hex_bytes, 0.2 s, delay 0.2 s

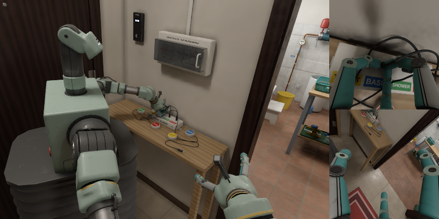R 209 435 448, 15 46 87, 99 -8 -13, 142, tips 0 -82 147, 71 41 147, -71 41 147. L 45 711 1373, 47 77 43, 86 -51 -1, 6, tips 0 10 129, 11 -9 133, -8 4 129. Base. Camera 1569, 3 45 89, 100 -7 0

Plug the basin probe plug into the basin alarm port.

8037FF80380080080000080080080080080080080080080080E8147E2800800800CB68008698258747C38317807B182F800800800
